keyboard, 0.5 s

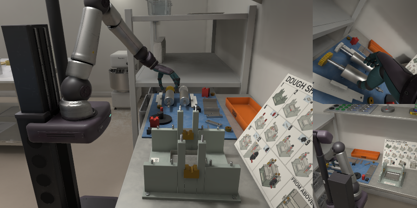R 62 343 1219, 17 99 -2, 98 -17 -8, 62, tips 15 8 124, 21 85 125, 4 85 125, -12 86 122, -28 88 109. Base. Camera 439, -1 34 94, 100 2 0

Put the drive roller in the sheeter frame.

> a1 f36 w1
